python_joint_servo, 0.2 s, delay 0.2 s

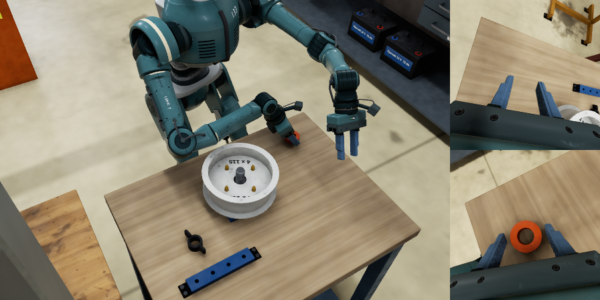R joints 53 18 -77 105 -133 67 16, 411 84 27, 24 49 -84, 90 -43 0, 70. L joints 77 8 -57 61 -125 76 35, 670 7 204, 48 -29 -83, -21 -95 22, 42. Torso joints 369. Base. Camera 1050 -805 1137, -50 44 -75, 66 75 0
right.servo_j([0.933, 0.322, -1.340, 1.834, -2.315, 1.167, 0.286])
right.gripper.move(0.070)
left.servo_j([1.346, 0.138, -0.999, 1.064, -2.185, 1.326, 0.618])
left.gripper.move(0.042)
torso.move(0.369)
base.move(0.000, 0.000, 0.000)

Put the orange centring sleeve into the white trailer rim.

right.servo_j([0.935, 0.320, -1.343, 1.836, -2.325, 1.172, 0.290])
right.gripper.move(0.030)
